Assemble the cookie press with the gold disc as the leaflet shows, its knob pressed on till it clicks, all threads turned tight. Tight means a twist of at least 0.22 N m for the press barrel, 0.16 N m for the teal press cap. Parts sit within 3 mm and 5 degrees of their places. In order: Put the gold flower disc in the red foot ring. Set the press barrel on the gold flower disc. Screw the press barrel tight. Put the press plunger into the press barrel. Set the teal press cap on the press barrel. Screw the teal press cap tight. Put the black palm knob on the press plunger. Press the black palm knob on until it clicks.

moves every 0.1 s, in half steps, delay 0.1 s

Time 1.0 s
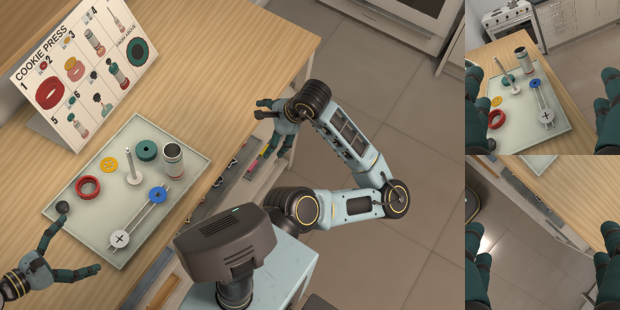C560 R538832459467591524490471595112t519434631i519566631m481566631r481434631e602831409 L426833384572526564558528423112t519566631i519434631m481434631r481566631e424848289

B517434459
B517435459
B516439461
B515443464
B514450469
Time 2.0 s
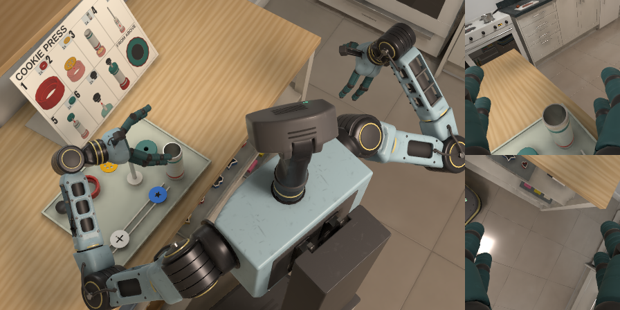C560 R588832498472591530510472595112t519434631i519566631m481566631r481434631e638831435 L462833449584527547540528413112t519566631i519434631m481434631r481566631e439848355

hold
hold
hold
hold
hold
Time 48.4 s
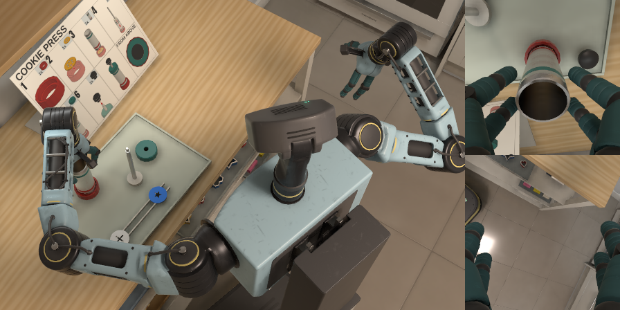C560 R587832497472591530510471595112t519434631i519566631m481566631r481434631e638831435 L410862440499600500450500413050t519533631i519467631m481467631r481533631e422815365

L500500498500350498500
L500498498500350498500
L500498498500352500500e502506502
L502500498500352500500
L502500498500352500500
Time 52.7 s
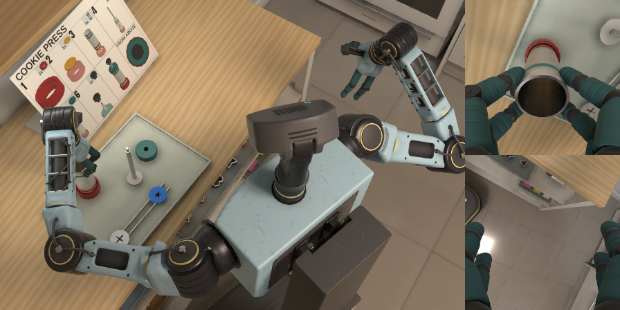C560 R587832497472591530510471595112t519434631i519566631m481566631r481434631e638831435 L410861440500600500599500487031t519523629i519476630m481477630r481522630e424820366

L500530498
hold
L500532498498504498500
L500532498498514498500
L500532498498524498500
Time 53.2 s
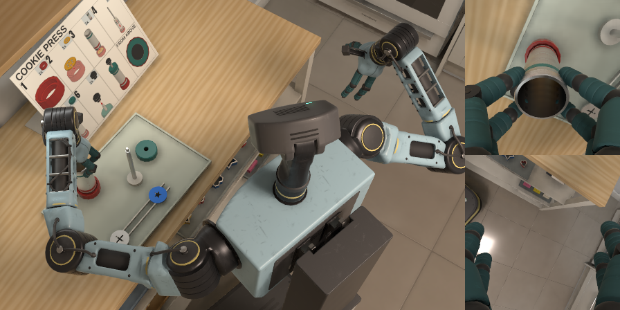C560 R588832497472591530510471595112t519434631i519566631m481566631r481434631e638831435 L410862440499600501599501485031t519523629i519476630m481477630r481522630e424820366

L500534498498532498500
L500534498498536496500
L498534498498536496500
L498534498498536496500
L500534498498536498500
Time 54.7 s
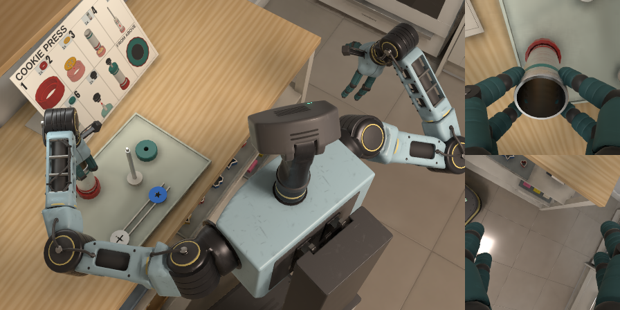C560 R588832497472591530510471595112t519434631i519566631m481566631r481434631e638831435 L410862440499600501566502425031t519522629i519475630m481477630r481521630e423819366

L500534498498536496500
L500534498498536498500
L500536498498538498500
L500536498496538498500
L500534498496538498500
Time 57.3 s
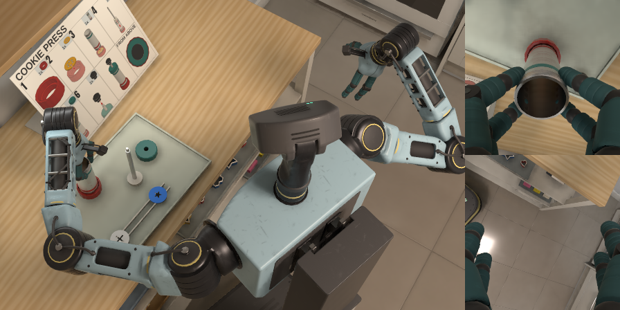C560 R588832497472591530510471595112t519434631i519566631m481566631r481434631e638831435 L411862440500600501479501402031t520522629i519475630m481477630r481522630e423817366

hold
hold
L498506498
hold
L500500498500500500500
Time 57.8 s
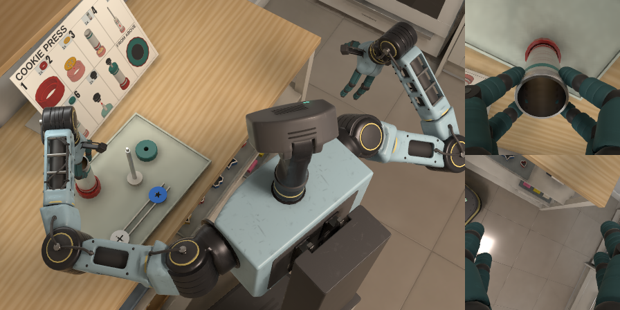C560 R587832497472591530510471595112t519434631i519566631m481566631r481434631e638831435 L410862441500600501487501401031t520523629i519476630m481477630r481522630e423817366

hold
hold
L500500496
hold
L502498498
hold
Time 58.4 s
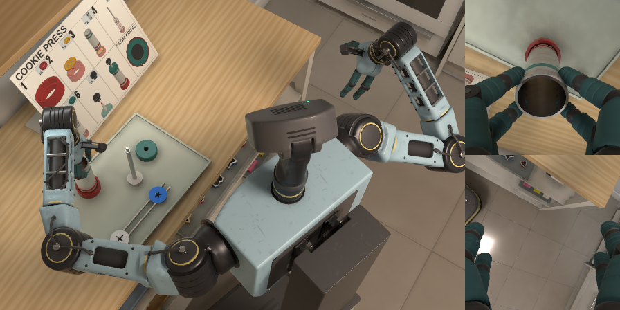C560 R587832497472591530510471595112t519434631i519566631m481566631r481434631e638831435 L410861441500600501487501401031t520523629i519476630m481477630r481522630e423817365

hold
L500500498t499478491i500537481m500536481r500465481
Lt500491497i500515495m500515495r500485495
Lt500501500i500499500m500499500r500501500
Lt500503500i500497500m500497500r500503500
Lt500504500i500496500m500495500r500504500
Lt499507501i500494500m500492500r500508500
Lt499509502i500493501m500492501r500509501
Lt499505502i500496501m500495501r500507501
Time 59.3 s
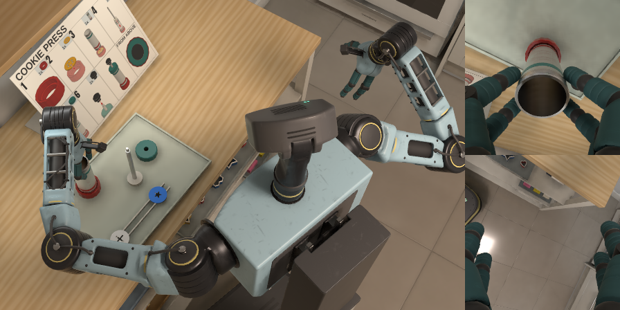C560 R587832497472591530510471595112t519434631i519566631m481566631r481434631e638831435 L410862441500600501487501401046t519531630i519469631m481469630r481530630e423817366

Lr500503501
hold
hold
L500482496502494500500
L502464496502486500500t500494500i500506500m500506500r500494500
L508452499508466501500t500497499i500505499m500505499r500495499
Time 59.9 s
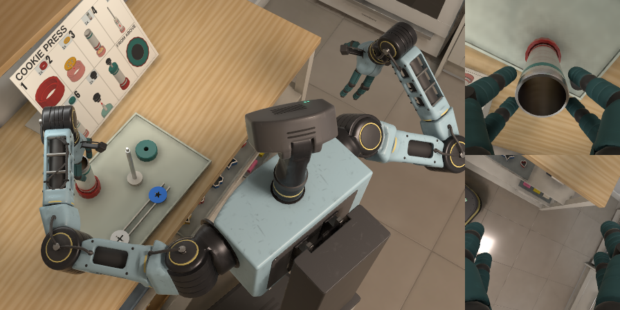C560 R587832497472591530510471595112t519434631i519566631m481566631r481434631e638831435 L410860441500600502489502401048t519532631i519467631m481467631r481532631e423817365

L518452500512444501500t500486497i500521495m500521495r500479495
L529456506518428500500t500495500i500505500m500505500r500495500
L537460509520420498500i500504501m500504501r500497501
L543464510522416496500t500499501i500502501m500501501r500499501
L547466510524416494500t500486496i500521493m500521493r500479493
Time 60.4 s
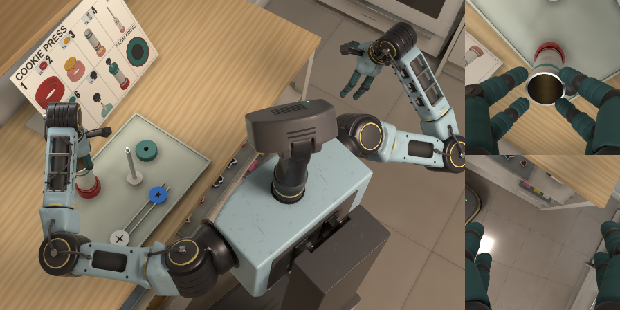C560 R587832497472591530510471595112t519434631i519566631m481566631r481434631e638831435 L415851443497599511533512406030t519524631i519478631m481478631r481522631e422817363

L547466510523414492500t500498500i500500501m500500501r500500501
L549468510525416490500i500496501m500496501r500504501
L549466512525416488500e502508496
L549468512527416486500e502506496
L547468512527418484500
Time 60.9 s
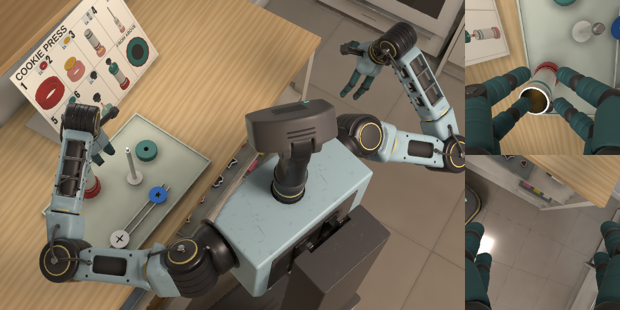C560 R587832497472591530510471595112t519434631i519566631m481566631r481434631e638831435 L424845446492597525579521443026t519521631i519479631m481479631r481521631e423819361

L547470512529418482500
L547474512528420478500
L549480512528420476500
L551492512530422475500
L551504512528424476500
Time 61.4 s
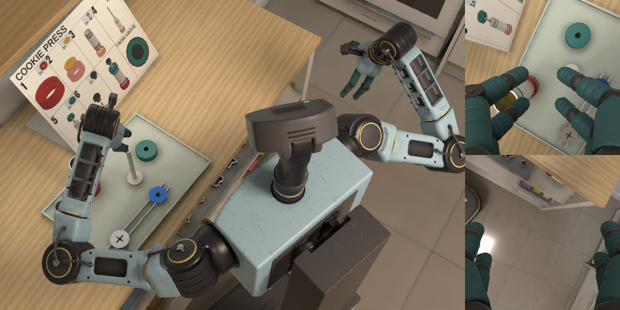C560 R587832497472591530510471595112t519434631i519566631m481566631r481434631e638831435 L434840449488592537599515497027t519522631i519479631m481478631r481522631e424822361

L545510510526434476500
L537512509522446478500
L524508504515466485500
hold
hold
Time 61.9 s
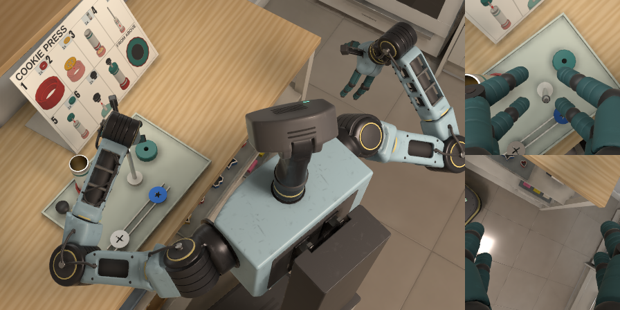C560 R587832497472591530510471595112t519434631i519566631m481566631r481434631e638831435 L440842451485588545595500531027t519522631i519479631m481478631r481522631e426827362

L502500498
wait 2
L502520498
L502538500
L502556500e505516484
L502558498500498500500t500496500i500505500m500504500r500496500e504516482
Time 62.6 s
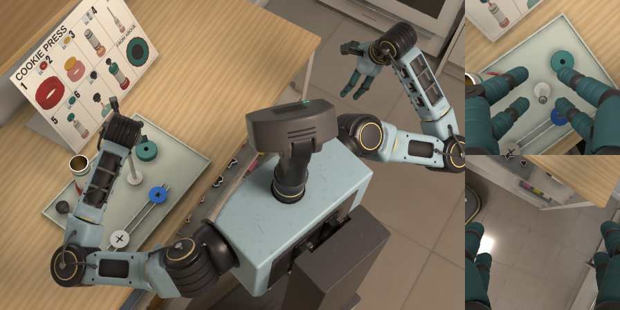C560 R587832497472591530510471595112t519434631i519566631m481566631r481434631e638831435 L441845451485588545595500532027t519522631i519479631m481478631r481522631e427829360

L502550498
L502538496t500496500m500504500
L500522498t500496500i500505500m500504500r500496500
L500512498t500496500i500504500m500504500r500496500
Lt500496500i500504500m500504500r500496500
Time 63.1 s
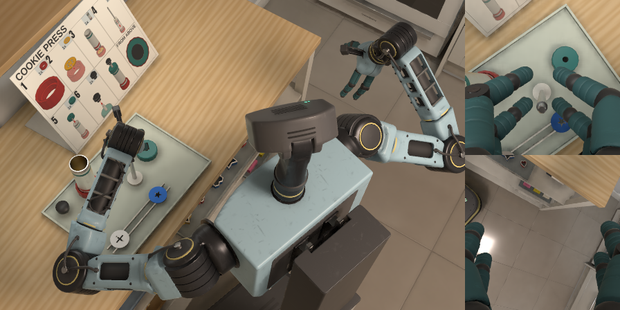C560 R587832497472591530510471595112t519434631i519566631m481566631r481434631e638831435 L441853451485588545595500533016t519516631i519484631m481483631r481517631e427831358

Lt500496500i500505500m500504500r500496500
Lt500496500m500504500r500496500
Lt500496500i500505500m500504500r500496500
Lt500496500i500505500m500504500r500496500
Lt500496500i500505500m500499500r500501500
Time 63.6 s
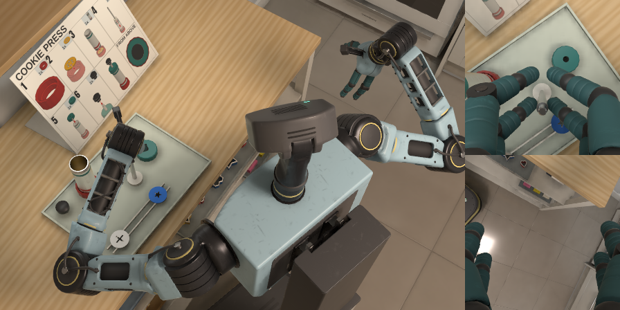C560 R587832497472591530510471595112t519434631i519566631m481566631r481434631e638831435 L441854451485588545595500533004t519510631i519490631m481487631r481513631e427831358

Lt500496500i500505500m500499500
Lt500496500
Lt500497499i500505498m500507498r500493498
Lt500494497i500510495m500512496r500488496
Lt500498498i500505497m500507498r500493498
Lt500498499i500505498m500506498
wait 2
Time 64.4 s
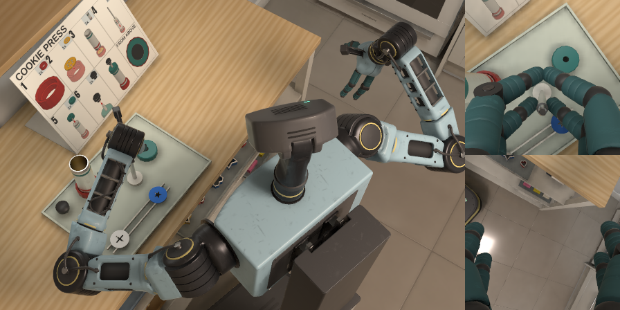C560 R587832497472591530510471595112t519434631i519566631m481566631r481434631e638831435 L441854451485588545595500532000t519507631i519495631m481488631r481512631e427831358

hold
L500488496
L498474496
L491452493
L481436492500498500500i500504498
L469412489500496502500
L461396485500494502500
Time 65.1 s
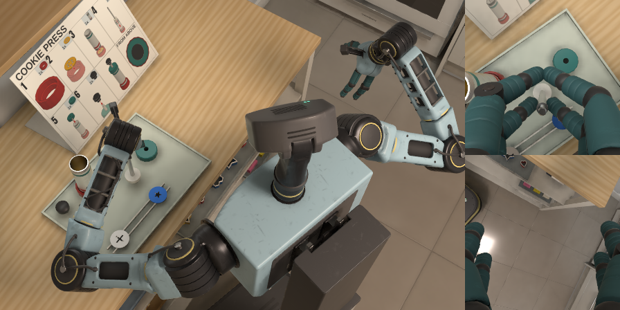C560 R587832497472591530510471595112t519434631i519566631m481566631r481434631e638831435 L438845451484588545594500533000t519507631i519494631m481488631r481512631e426828360

L454380482t500498499
L450372480500494500500e479436516
L444370479500494500500e477418508
L438376477500494500500e475408494
L421406473500494500500e480422476
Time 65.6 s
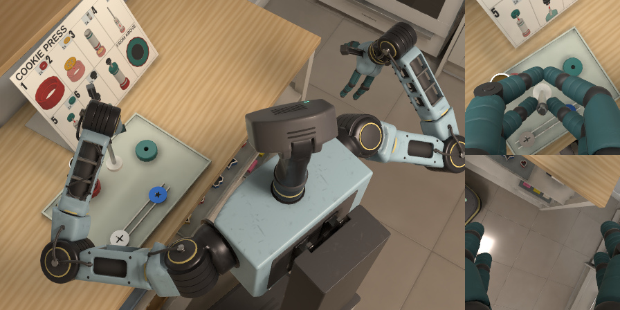C560 R587832497472591530510471595112t519434631i519566631m481566631r481434631e638831435 L427819447482588544593500537000t519507631i519495631m481488631r481512631e422815362

L407444468500494500500e487450463
L405478466502494500500e492478455
L413498469i500503498e495490460
L442506479
L469504487500498502500
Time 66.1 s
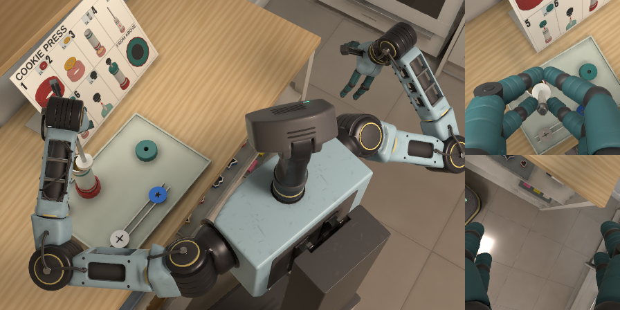C560 R587832497472591530510471595112t519434631i519566631m481566631r481434631e638831435 L411815442481588544592500540000t519507631i519494630m481488631r481512631e420809354

hold
hold
hold
hold
hold
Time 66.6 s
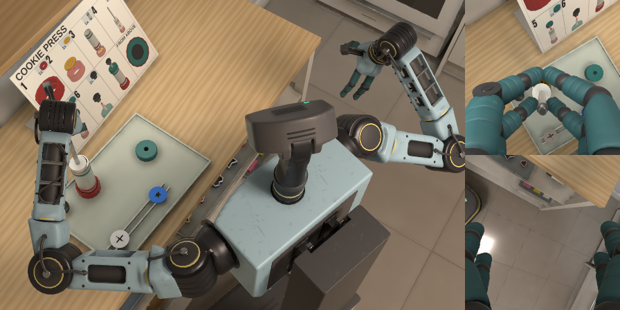C560 R587832497472591530510471595112t519434631i519566631m481566631r481434631e638832435 L410815442480588544592500540000t519507631i519494630m481488631r481512631e420809354

hold
hold
hold
L502498500
L500500504
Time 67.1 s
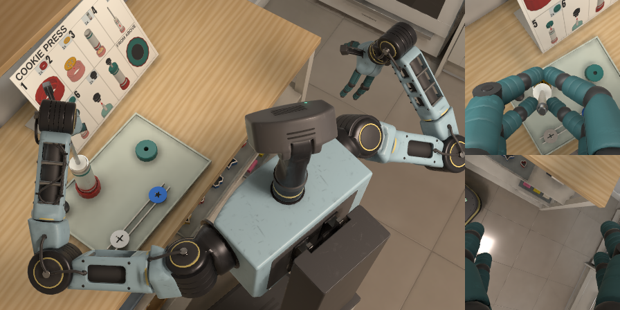C560 R587832497472591530510471595112t519434631i519566631m481566631r481434631e638832435 L410815442480588544592501540000t519507631i519494630m481488631r481512631e420809354

L499502506
L497504510
L497504510
L499506508
L499508506
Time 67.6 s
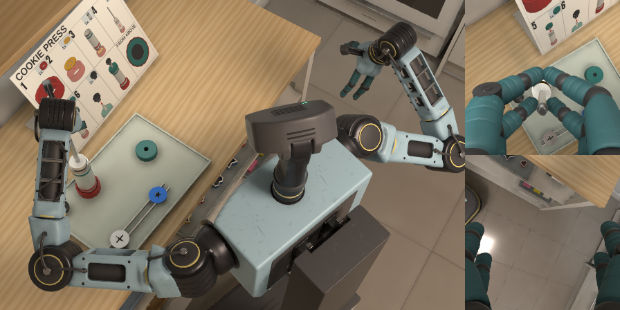C560 R587832497472591530510471595112t519434631i519566631m481566631r481434631e638832435 L409816444481588544592500540000t519507631i519494630m481488631r481512631e420809355

L500512502
L500514500
L500514498
L502512498
L502508496
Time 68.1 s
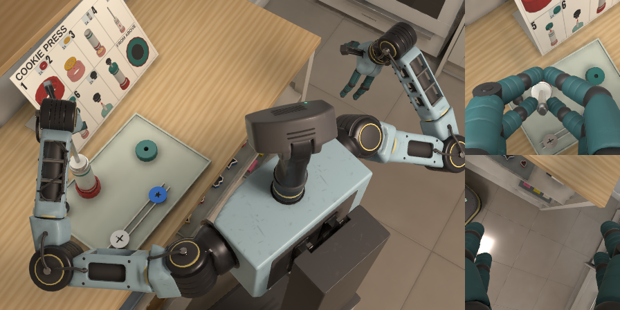C560 R587832497472591530510471595112t519434631i519566631m481566631r481434631e638832435 L409819445480588544592501540000t519507631i519494630m481488631r481512631e420810355

hold
hold
hold
L500522498
L500548498
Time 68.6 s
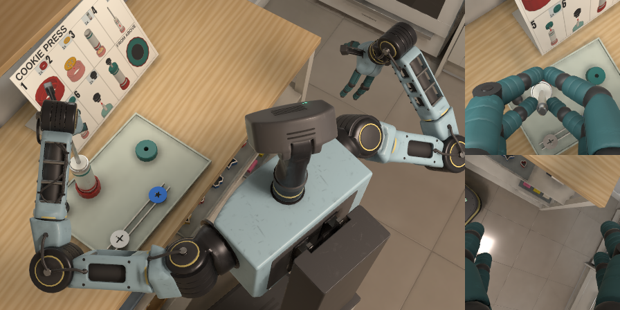C560 R587832497472591530510471595112t519434631i519566631m481566631r481434631e638832435 L409820444480588544592501540000t519507631i519494630m481488631r481512631e420811355

L500572498
L500586498
L502590498
L502594496
L502590498
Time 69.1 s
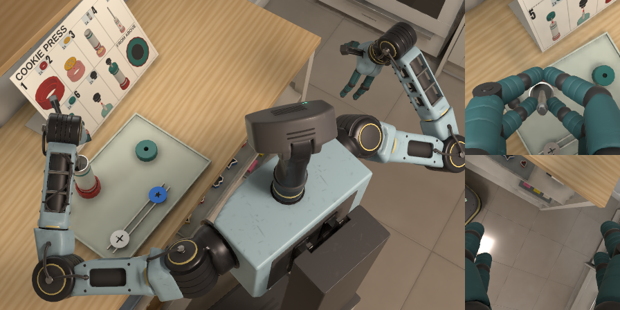C560 R587832497472591530510471595112t519434631i519566631m481566631r481434631e638832435 L409836445480588544592501540000t519507631i519494630m481488631r481512631e421817350

L502586498
L502568498
L502550496
L502528496
hold
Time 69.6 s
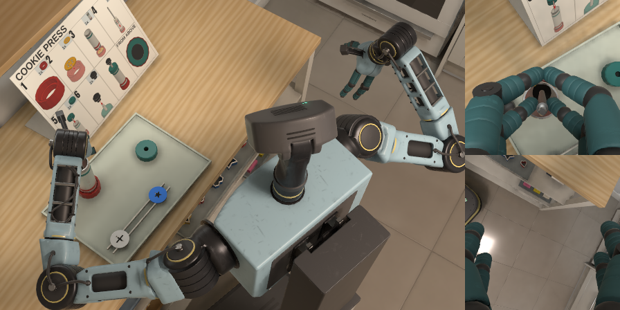C560 R587832497472591530510471595112t519434631i519566631m481566631r481434631e638832435 L409849444480588544592500540000t519507631i519494630m481488631r481512631e423821347

Lt500503500i500498500m500502499r500498499
Lt500511501i500489501m500495500r500506500
Lt500516501i500483501m500490500r500511500
Lm500489500r500511500
Li500490500m500492500
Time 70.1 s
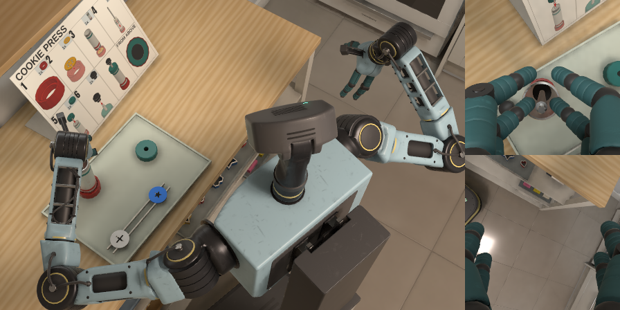C560 R587832497472591530510471595112t519434631i519566631m481566631r481434631e638832435 L409850444480588544592501540024t519521632i519481631m481481631r481520631e423821347

L500500498m500496500r500503500
Lm500499500
hold
hold
L502476498t500505500i500495500m500495500r500505500
L502454502t500517500i500483500m500483500r500517500e495480514
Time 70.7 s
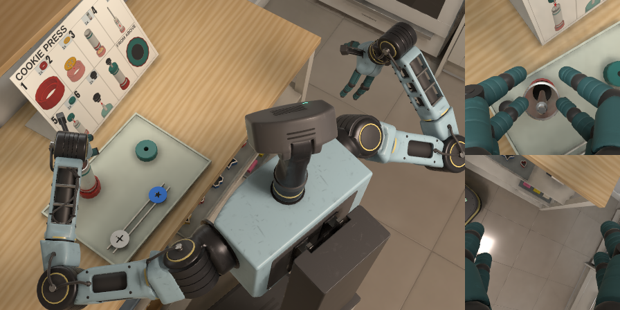C560 R587832497472591530510471595112t519434631i519566631m481566631r481434631e638832435 L409850444480588544592501540032t519524632i519476631m481476631r481524631e423821347

L508440525500504500500t500521499i500479500m500479500r500521500
L515444555500508500500t500516499
L531472582500510498500
L546504594500512500500
L565542585502512500500r500502500
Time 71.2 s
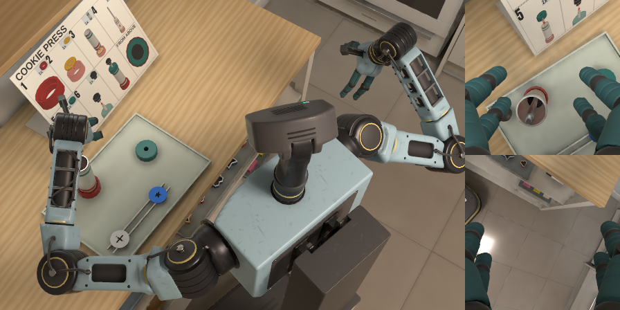C560 R587832497472591530510471595112t519434631i519566631m481566631r481434631e638831435 L413842455483588544593500536072t519544631i519456631m481456631r481544631e423819359

L578566566502512502500
L586584547504512502500m500499500
L589592537504512500500
L591596532502512500500e522542522
L591596532502512500500
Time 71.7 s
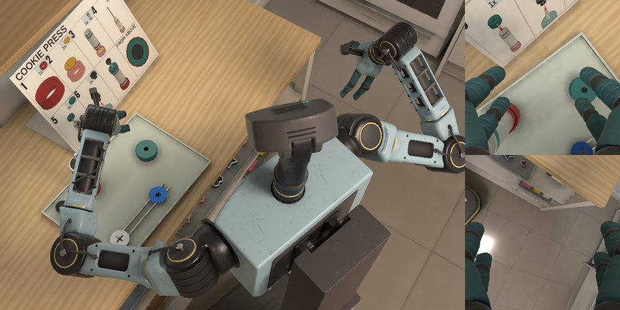C560 R587832497472591530510471595112t519434631i519566631m481566631r481434631e638831435 L429857466486588546596500528073t519545631i519455631m481455631r481545631e427827367

L589594533502512500500
L587590531502510500500
L576578526502510500500
L564564521502508500500
L541542513
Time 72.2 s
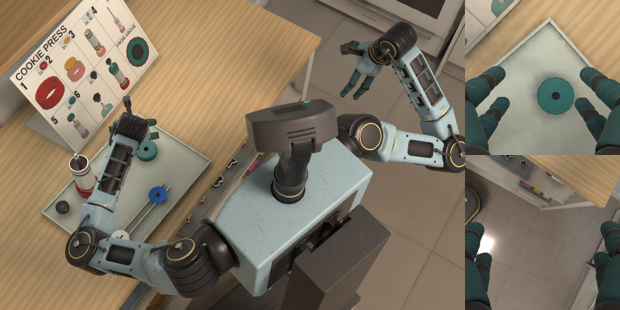C560 R587832497472591530510471595112t519434631i519566631m481566631r481434631e638831435 L445874472489587547598500521073t519545631i519455631m481455631r481545631e433835372

hold
hold
hold
hold
hold
L500518496502500500500
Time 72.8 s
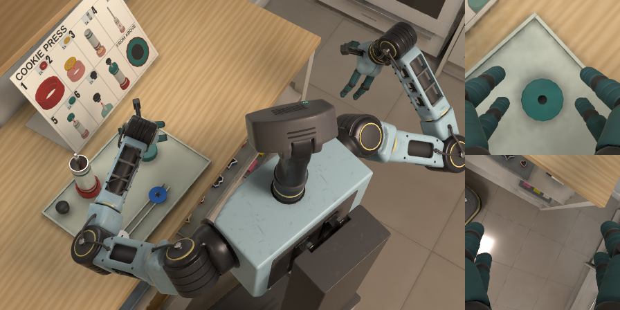C560 R587832497472591530510471595112t519434631i519566631m481566631r481434631e638831435 L448877473490587548598500520073t519545631i519455631m481455631r481545631e434836373

L500536496
L500550496
L500552496t500493500i500505500m500505500r500494500e507512493
L502546496t500488500i500511500m500511500r500488500
L500534496t500497500i500502500m500502500r500498500
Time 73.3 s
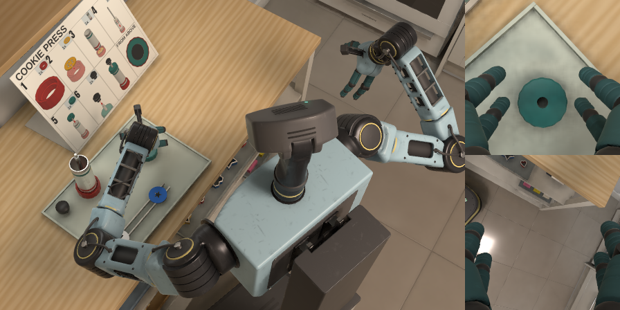C560 R587832497472591530510471595112t519434631i519566631m481566631r481434631e638831435 L448885473490587548598500520064t519539631i519459631m481459631r481540631e435839372

L500520498t500491500i500515499m500515499r500486499
L500510498t500479496i500532492m500532492r500468492
Lt500467490i500548481m500548481r500452481
hold
Lt500515503i500480505m500503500r500498500
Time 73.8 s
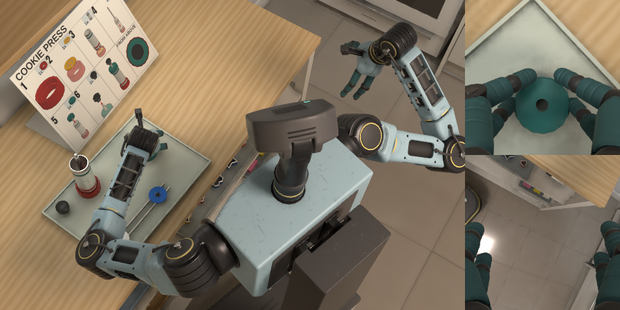C560 R587832497472591530510471595112t519434631i519566631m481566631r481434631e638831435 L448888473490587549598500520000t519510624i519499620m481465631r481534631e436839372

Lt500523507
Li500469510
Lm500505500r500496500
Lm500506500r500495500
Lm500507500r500494500
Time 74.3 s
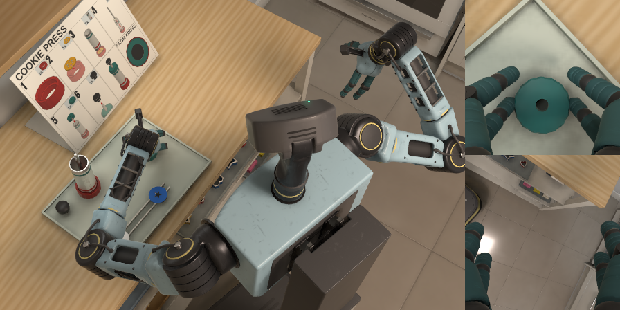C560 R587832497472591530510471595112t519434631i519566631m481566631r481434631e638831435 L448888473490587548598500520049t519533631i519468631m481463631r481536631e436839372

L500498496
L500490496m500508499r500493499
L497476494m500509499
L489458489500498500500r500492499
L476442480500496500500m500510499r500491499
L463424471500494500500
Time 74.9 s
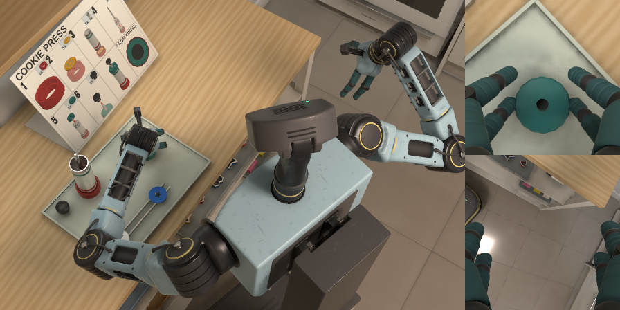C560 R587832498472591530510472595112t519434631i519566631m481566631r481434631e638831435 L446883472490587548598500521049t519533631i519467631m481464631r481536631e434838371

L453410462500492500500m500510499r500490499
L444398457500490500500m500511499r500489499e463456467
L440390453500490500500
L438384451500490500500m500512498r500488499
L438382451498490500500
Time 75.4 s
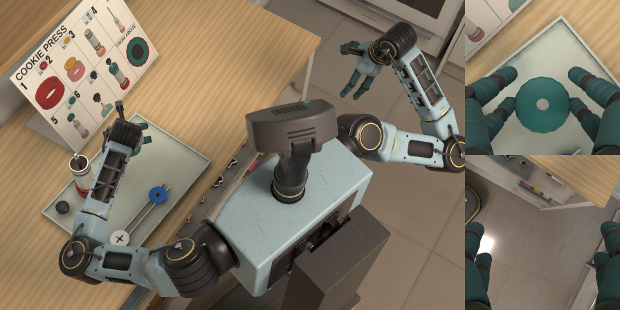C560 R587832497472591530510472595112t519434631i519566631m481566631r481434631e638831435 L436864464487587548596500527049t519533631i519467631m481464631r481536631e428830364

L437382449498490500500m500513498r500487499
L437382449500488500500r500486498
L435382449500488500500m500513498
L433388447500488500500m500514498r500485498e480448472
L427418442500490500500
